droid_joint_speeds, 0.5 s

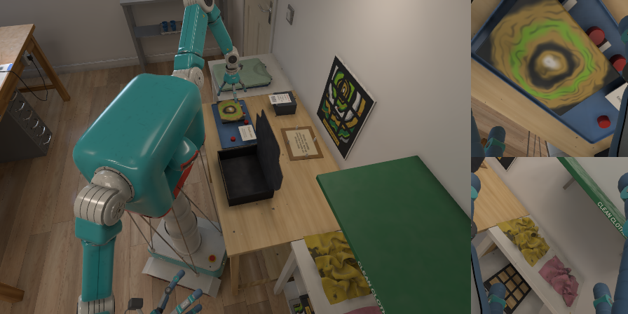R joints 0 38 49 117 -63 87 -126, 338 -414 386, 57 82 -9, 82 -58 -5, 126, tips 0 -73 123, 72 0 123, 0 72 123, -72 0 123. L joints 21 132 -89 121 -59 24 4, 103 609 144, 1 -1 -100, 87 50 0, 126, tips 0 73 123, 95 0 110, 0 -73 123, -95 0 110. Torso joints 516. Base. Camera 453 -502 1058, -18 59 -78, 96 29 0

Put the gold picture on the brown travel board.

[0.00, 0.00, 0.00, 0.00, 0.00, 0.00, 0.00, 0.00, 0.000, 0.000, 0.000, 0.000, 0.000, 0.000, 0.000, 0.000, 0.000, 0.000, 0.000, 0.000, -0.47, -0.30, 0.25, 0.04, -0.71, -0.35, 0.77, 0.00, 0.000, 0.000, 0.000, 0.000, 0.000, 0.000, 0.000, 0.000, 0.000, 0.000, 0.000, 0.000, 0.000, 0.000, 0.000, 0.002]
